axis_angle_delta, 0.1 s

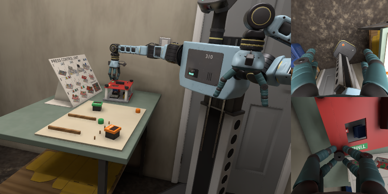R 145 -770 911, 0 0 -100, 82 58 0, 12, tips 19 -14 131, 19 14 131, -19 15 131, -19 -14 131. L 301 299 1091, 0 0 -100, 48 -88 0, 112, tips 19 66 131, 19 -66 131, -19 -66 131, -19 66 131. Base. Camera 894 606 1237, -59 -76 -28, -80 59 9

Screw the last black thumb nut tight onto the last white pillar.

right position: -0.1 0.0 0.0; rotation: -0.01 0.00 1.00 37.2; gripper: 1.3; thumb: -0.1 0.0 -0.1; index: 0.0 0.0 0.0; middle: 0.0 -0.1 0.0; ring: 0.0 0.0 0.0
left position: 0.0 0.0 0.0
base: 0.0 0.0 0.0
